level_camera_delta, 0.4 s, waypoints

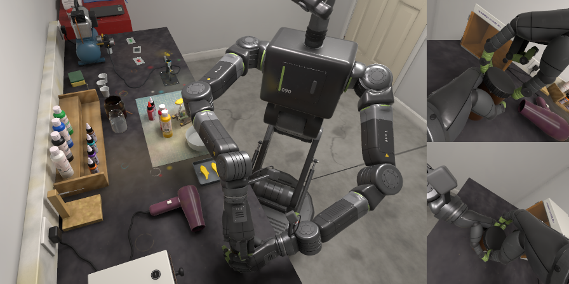R 86 744 353, 0 100 0, 14 0 -99, 54, tips 14 12 124, 24 81 125, 6 82 125, -10 40 58, -21 40 53. L 55 802 367, -82 34 45, 49 3 87, 21, tips 14 -26 123, 22 -64 124, 4 -60 123, -12 -64 121, -27 -75 109. Camera 856, 1 72 70, 100 -1 0

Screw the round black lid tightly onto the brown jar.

R499502499500586500485t505537491i498481497m500480495r499501498l500501498 L500501499500500500485t502474493i499509498m500500500r500504499l500505500
